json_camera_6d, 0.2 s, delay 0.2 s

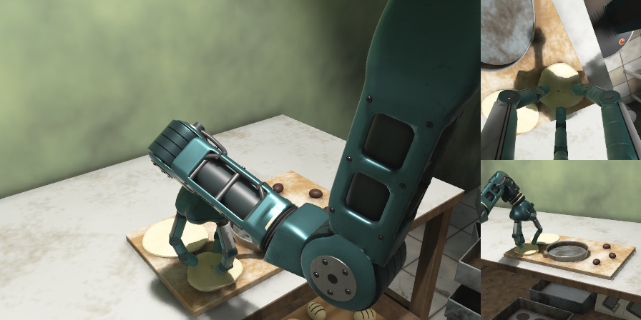R -50 164 768, 2 89 45, -38 42 -82, 42, tips 0 -29 152, 25 15 152, -25 15 152. Base. Camera 543, -2 -89 -45
{"arm": {"position": [-0.050, 0.164, 0.768], "rotation": [0.924, 0.152, -0.351, -0.382, 0.420, -0.823], "gripper": 0.042, "thumb": [0.000, -0.029, 0.152], "index": [0.025, 0.015, 0.152], "middle": [-0.025, 0.015, 0.152]}, "base": [0.000, 0.000, 0.000]}

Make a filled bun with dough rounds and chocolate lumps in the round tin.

{"arm": {"position": [-0.050, 0.183, 0.777], "rotation": [0.924, 0.154, -0.350, -0.382, 0.421, -0.823], "gripper": 0.042, "thumb": [0.000, -0.030, 0.152], "index": [0.026, 0.015, 0.152], "middle": [-0.025, 0.015, 0.152]}, "base": [0.000, 0.000, 0.000]}
